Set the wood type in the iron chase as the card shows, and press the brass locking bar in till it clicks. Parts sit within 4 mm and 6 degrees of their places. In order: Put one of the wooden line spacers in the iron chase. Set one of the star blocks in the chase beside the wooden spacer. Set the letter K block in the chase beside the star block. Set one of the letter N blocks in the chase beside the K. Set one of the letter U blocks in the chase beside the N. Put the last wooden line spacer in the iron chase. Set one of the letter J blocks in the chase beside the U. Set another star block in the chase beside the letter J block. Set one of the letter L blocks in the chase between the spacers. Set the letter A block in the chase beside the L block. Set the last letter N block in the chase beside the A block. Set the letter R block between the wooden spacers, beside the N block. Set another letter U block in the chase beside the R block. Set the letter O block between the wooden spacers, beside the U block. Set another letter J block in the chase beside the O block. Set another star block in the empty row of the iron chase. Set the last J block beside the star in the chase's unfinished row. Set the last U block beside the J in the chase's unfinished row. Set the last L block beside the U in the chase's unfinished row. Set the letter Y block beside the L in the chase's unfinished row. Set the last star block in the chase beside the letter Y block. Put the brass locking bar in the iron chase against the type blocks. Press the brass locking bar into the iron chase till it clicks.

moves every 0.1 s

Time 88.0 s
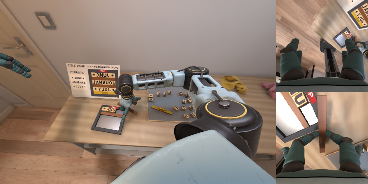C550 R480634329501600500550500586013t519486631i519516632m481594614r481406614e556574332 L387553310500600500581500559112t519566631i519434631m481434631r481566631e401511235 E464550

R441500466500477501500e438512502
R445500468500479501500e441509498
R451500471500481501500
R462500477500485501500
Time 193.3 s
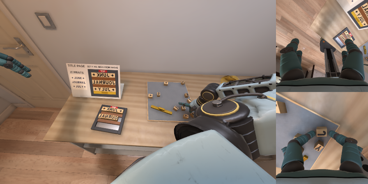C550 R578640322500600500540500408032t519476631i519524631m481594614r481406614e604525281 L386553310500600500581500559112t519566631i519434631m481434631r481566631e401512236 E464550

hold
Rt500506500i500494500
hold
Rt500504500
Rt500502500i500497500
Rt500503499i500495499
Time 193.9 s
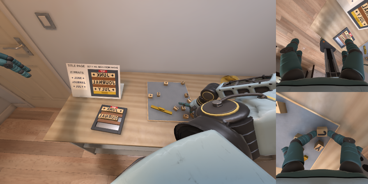C550 R578640323500600500540500408024t519481632i519520632m481594614r481406614e604525281 L386553310500600500581500559112t519566631i519434631m481434631r481566631e401512236 E464550

Rt500504499i500493498
Rt500504498i500491497
Rt500505498i500490497
Ri500490497
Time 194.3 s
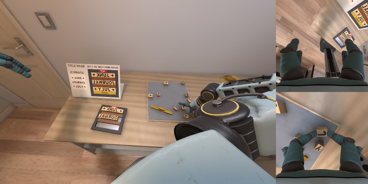C550 R578640322500600500540500408022t519481631i519519631m481594614r481406614e604525281 L386553310500600500581500559112t519566631i519434631m481434631r481566631e401512236 E464550

Rt500506499i500489497
hold
hold
R500490499
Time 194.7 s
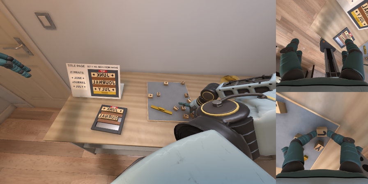C550 R578640322500600500540500408022t519481631i519519631m481594614r481406614e604525281 L386553310500600500581500559112t519566631i519434631m481434631r481566631e401512236 E464550

R497480499
R484473501500502500500
R469474504500504500500e501500497
R452483508500507500500
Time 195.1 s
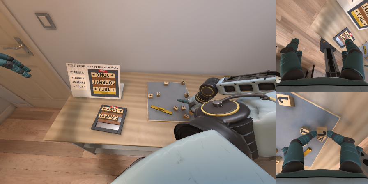C550 R572631324500600500537500407022t519481632i519519631m481594613r481406614e603523278 L386553310500600500581500559112t519566631i519434631m481434631r481566631e401512236 E464550

R440492510500508500500
R434498511500509500500
R432500511500510501500
R431500509501510501500
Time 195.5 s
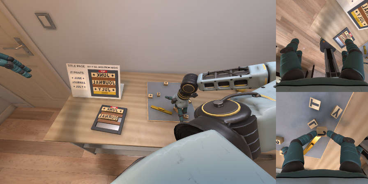C550 R550631328500600499526499404022t519481632i519519631m481594614r481406614e604532291 L386553310500600500581501559112t519566631i519434631m481434631r481566631e401512236 E464550

R431500507501510501500
R431500503501510500500
R431500501500510500500
R430500498500510501500
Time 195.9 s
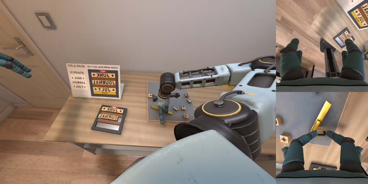C550 R526631329501600499515499401022t519481632i519519631m481594614r481406614e597547310 L386553310500600500581501559112t519566631i519434631m481434631r481566631e401512235 E464550

R430500496500510501500
R431500492501509501500
R431500489501509501500e443541536
R432500487501509501500e438535531
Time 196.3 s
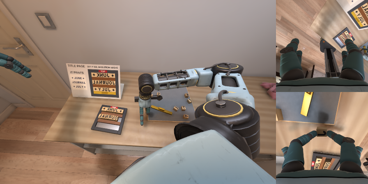C550 R505631328500600500504500400022t519481632i519519631m481594614r481406614e580564324 L387553310500600500581501559112t519566631i519434631m481434631r481566631e401511235 E464550

R432500485500510500500
R433501484500510500500
R434501483501509501500
R438500483501508501500
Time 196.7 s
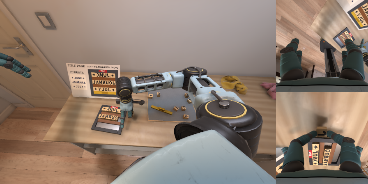C550 R482632323501600499493500400022t519481632i519519631m481594613r481406614e557574332 L387553310500600500581500559112t519566631i519434631m481434631r481566631e401511235 E464550

R445500484501508501500
R458500487500506501500
R470500490500504501500
R484500495
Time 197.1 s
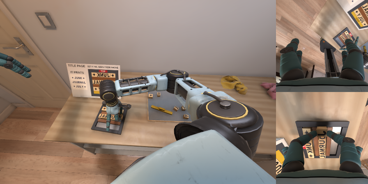C550 R465632318501600500484500401022t519481632i519519631m481594614r481406614e541578332 L387553310500600500581500559112t519566631i519434631m481434631r481566631e401511235 E464550

R493500497
hold
hold
hold
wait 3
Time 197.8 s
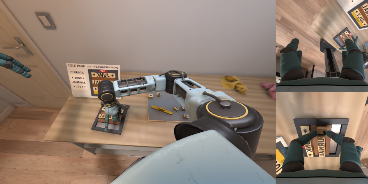C550 R464632318500600500484500401022t519481632i519519631m481594614r481406614e539579332 L387553310500600500581500559112t519566631i519434631m481434631r481566631e401511235 E464550

hold
R502499500
hold
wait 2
R500505500
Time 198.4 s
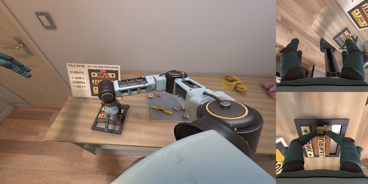C550 R464632318500600500484500401022t519481632i519519631m481594614r481406614e539578332 L387553310500600500581500559112t519566631i519434631m481434631r481566631e401511235 E464550

R500511501
R500513500
R500511500
R498507500
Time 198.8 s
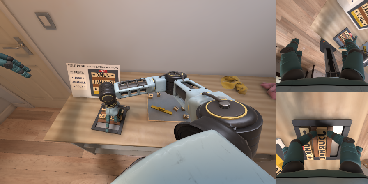C550 R464636318500600500484500401022t519481632i519519631m481594614r481406614e539580331 L387553310500600500581500559112t519566631i519434631m481434631r481566631e401511235 E464550

R497504500
R498504500
R500505499
R501507499
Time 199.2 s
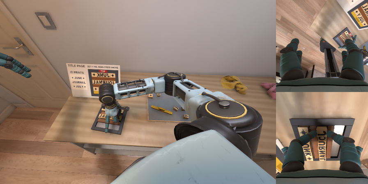C550 R463638319500600500484500401022t519481632i519519631m481594614r481406614e538580331 L387553310500600500581500559112t519566631i519434631m481434631r481566631e401511235 E464550

R501507499
R501505499
hold
hold
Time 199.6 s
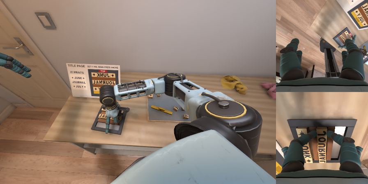C550 R463640319500600500484500401022t519481632i519519631m481594614r481406614e538581331 L387553310500600500581500559112t519566631i519434631m481434631r481566631e401511235 E464550

hold
Rt500493500i500505500
Rt500488500i500507500
Rt500488499
Rt500496500i500505500
